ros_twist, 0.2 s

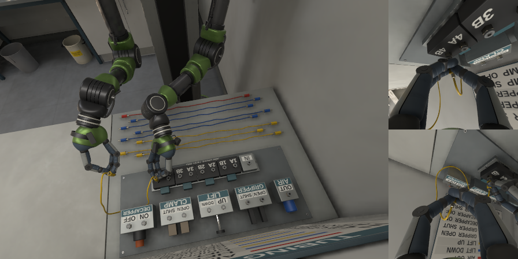R 603 -284 166, 68 15 -72, -46 85 -26, 0, tips 0 -4 142, 12 0 143, -12 12 146. L 623 -146 83, 61 -35 -71, 69 68 26, 0, tips 0 4 142, 12 0 143, -12 -13 147. Base. Camera 813 -20 707, -48 4 -87, 17 98 -5

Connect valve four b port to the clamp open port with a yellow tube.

right_twist: {linear: {x: 0.000, y: 0.000, z: 0.000}, angular: {x: 0.00, y: 0.00, z: 0.00}}
right_gripper: {position: 0.000}
right_thumb: {thumb_x: 0.000, thumb_y: 0.000, thumb_z: 0.000}
right_index: {index_x: 0.000, index_y: 0.000, index_z: 0.000}
right_middle: {middle_x: 0.000, middle_y: 0.000, middle_z: 0.000}
left_twist: {linear: {x: 0.000, y: 0.000, z: -0.010}, angular: {x: 0.00, y: 0.00, z: 0.00}}
left_gripper: {position: 0.000}
left_thumb: {thumb_x: 0.000, thumb_y: -0.035, thumb_z: -0.030}
left_index: {index_x: 0.000, index_y: 0.026, index_z: -0.020}
left_middle: {middle_x: 0.000, middle_y: 0.031, middle_z: -0.021}
cmd_vel: {linear: {x: 0.000, y: 0.000}, angular: {z: 0.00}}
